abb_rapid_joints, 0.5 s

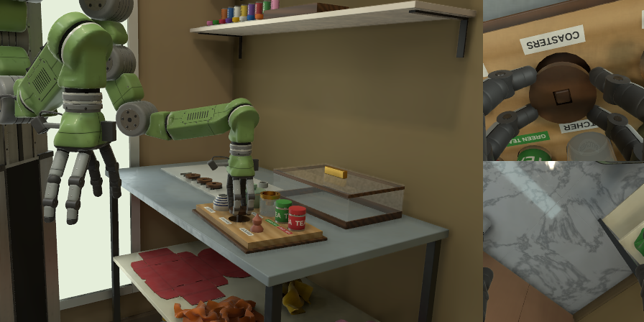R joints 36 -41 73 85 110 159 -16, 323 -373 209, 0 0 -100, 0 100 0, 126, tips 18 -74 147, 18 74 147, -18 74 147, -18 -74 147. L joints -5 5 10 87 136 125 75, 480 160 57, 1 0 -100, -40 92 0, 41, tips 19 28 146, 18 -29 146, -18 -30 146, -18 29 146. Torso joints 840. Base. Camera 706 -1048 429, -18 96 -19, 98 19 3
T_ROB_R: MoveAbsJ [36.0,-40.9,73.1,84.5,110.3,159.1,-15.8], vmax, fine, tool0;
T_ROB_R: g_MoveTo 126.1;
T_ROB_R: Set_thumb [18.4,-73.8,146.7];
T_ROB_R: Set_index [18.4,73.7,146.7];
T_ROB_R: Set_middle [-18.4,73.7,146.7];
T_ROB_R: Set_ring [-18.4,-73.7,146.7];
T_ROB_L: MoveAbsJ [-5.5,4.9,9.8,86.5,135.6,125.4,75.1], vmax, fine, tool0;
T_ROB_L: g_MoveTo 41.2;
T_ROB_L: Set_thumb [18.9,27.8,146.3];
T_ROB_L: Set_index [18.4,-29.4,146.1];
T_ROB_L: Set_middle [-18.4,-29.6,146.2];
T_ROB_L: Set_ring [-18.4,29.0,146.5];
Set_torso [839.9];
Set_base [0.0,0.0,0.0];

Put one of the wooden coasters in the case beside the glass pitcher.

T_ROB_L: MoveAbsJ [-5.6,5.4,8.5,85.4,137.5,122.3,77.1], vmax, fine, tool0;
T_ROB_L: g_MoveTo 26.2;
T_ROB_L: Set_thumb [18.7,19.6,144.2];
T_ROB_L: Set_index [18.4,-17.6,143.5];
T_ROB_L: Set_middle [-18.4,-15.0,142.4];
T_ROB_L: Set_ring [-18.4,15.8,143.6];
Set_base [0.1,0.0,0.0];
